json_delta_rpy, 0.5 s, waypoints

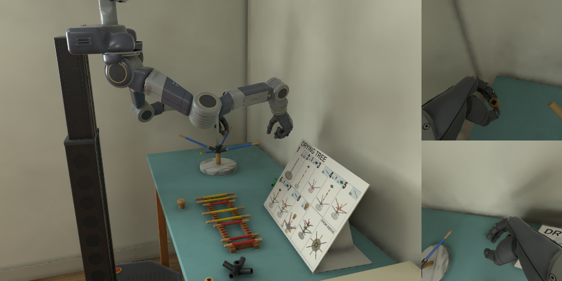R 640 -100 258, -35 53 -77, 90 -4 -44, 18, tips 15 30 125, 24 64 126, 7 63 125, -10 40 66, -21 39 59. L 553 464 97, 34 -36 -87, -73 -69 0, 18, tips 15 -29 124, 24 -62 125, 7 -62 126, -10 -41 58, -22 -41 52. Base. Camera 158 -1484 718, 15 94 -32, 99 -17 -3

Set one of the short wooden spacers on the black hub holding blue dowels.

{"right": {"position": {"x": -0.4, "y": -0.3, "z": 0.2}, "rotation": {"roll": 0.1, "pitch": 0.0, "yaw": 0.0}, "thumb": {"thumb_x": -0.8, "thumb_y": 0.0, "thumb_z": 0.0}, "index": {"index_x": 0.0, "index_y": 0.1, "index_z": 0.0}, "middle": {"middle_x": 0.0, "middle_y": 0.1, "middle_z": 0.0}, "ring": {"ring_x": -0.1, "ring_y": -0.1, "ring_z": -0.3}, "little": {"little_x": 0.3, "little_y": 0.0, "little_z": 0.1}}, "left": {"position": {"x": -12.8, "y": -41.0, "z": 103.0}, "rotation": {"roll": 0.3, "pitch": 0.3, "yaw": -16.0}, "grip": 0.03, "thumb": {"thumb_x": 0.0, "thumb_y": -9.5, "thumb_z": -2.5}, "index": {"index_x": -1.0, "index_y": 4.0, "index_z": -1.0}, "middle": {"middle_x": -1.0, "middle_y": 5.5, "middle_z": -2.5}, "ring": {"ring_x": 0.0, "ring_y": -1.1, "ring_z": -1.1}, "little": {"little_x": 0.1, "little_y": -0.5, "little_z": -0.5}}, "base": {"forward": 0.1, "left": 0.0, "turn_left": 0.0}}
